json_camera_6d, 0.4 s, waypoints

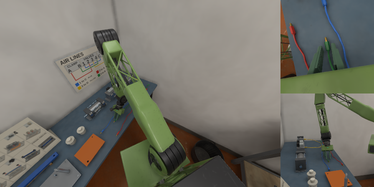R -246 257 936, -31 90 30, -83 -41 39, 24. Base. Head -23 47. Camera 876, 0 -69 -73
{"arm": {"position": [-0.246, 0.257, 0.936], "rotation": [-0.472, 0.124, -0.873, -0.826, -0.409, 0.388], "gripper": 0.024}, "base": [0.000, 0.000, 0.000], "head": [-0.403, 0.815]}

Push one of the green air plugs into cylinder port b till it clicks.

{"arm": {"position": [-0.250, 0.271, 0.940], "rotation": [-0.472, 0.124, -0.873, -0.825, -0.411, 0.387], "gripper": 0.024}, "base": [0.000, 0.000, 0.000], "head": [-0.402, 0.815]}
